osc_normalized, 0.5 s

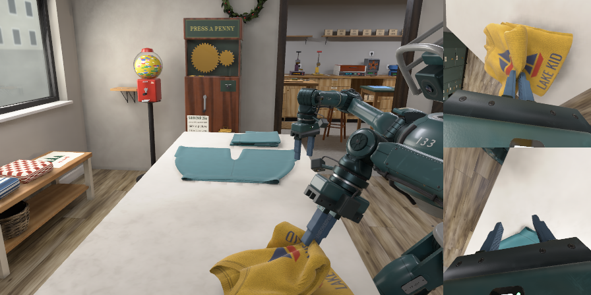R 356 -288 944, 1 0 -100, 71 71 0, 62. L 426 301 945, 46 16 -87, -83 -28 -49, 8. Base. Camera 549 890 1296, 9 -96 -27, -100 -9 0

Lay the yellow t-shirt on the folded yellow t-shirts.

[0.000, 0.000, 0.000, 0.000, 0.000, 0.000, -0.12, -0.115, -0.038, -0.185, 0.000, 0.000, 0.000, 0.85, 0.000, 0.000, 0.000]
